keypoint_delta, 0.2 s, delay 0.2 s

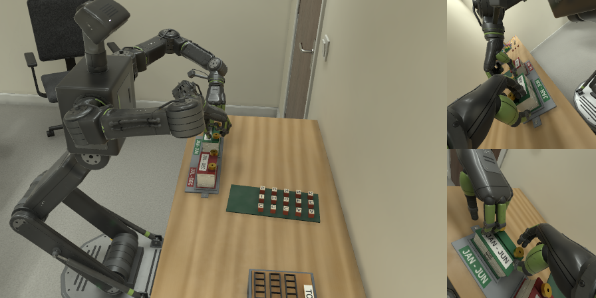R -2 787 1296, 6 100 2, 93 -7 36, 35, tips 14 22 124, 23 72 125, 7 72 125, -10 41 63, -22 40 57. L -24 804 1411, -1 96 -28, 4 28 96, 34, tips 16 -23 124, 24 -71 126, 6 -72 126, -10 -40 66, -22 -39 60. Base. Camera 880, 2 55 84, 100 -3 0

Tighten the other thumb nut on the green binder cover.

R506500495517499486466499533t501500500i500500500m500499500r500499502l500500501 L500507498499501509498501500t501500500i500500500m500495503r500500499l500500500 B500500500
